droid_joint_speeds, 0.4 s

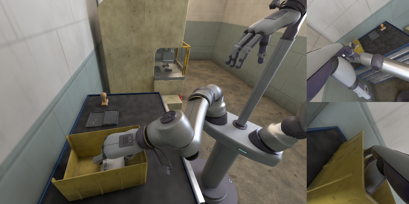R joints -18 66 35 -74 74 59, 752 -235 1018, 1 -43 -90, 82 -51 26, 37, tips 17 11 134, 26 93 135, 6 35 96, -11 30 85. L joints -69 17 67 -29 84 34, 316 -58 1301, 0 0 -100, -87 50 0, 106, tips 17 12 136, 28 -115 137, 5 -116 138, -18 -116 134. Camera 864 33 1437, -61 -56 -57, -70 72 4

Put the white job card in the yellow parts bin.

[-0.02, -0.01, -0.07, 0.00, 0.02, -0.03, 0.62, 0.000, 0.000, 0.000, 0.000, 0.004, -0.001, 0.000, 0.002, 0.003, 0.000, 0.002, 0.003, 0.00, 0.00, 0.00, 0.00, 0.00, 0.00, 0.00, 0.000, 0.000, 0.000, 0.000, 0.000, 0.000, 0.000, 0.000, 0.000, 0.000, 0.000, 0.000]
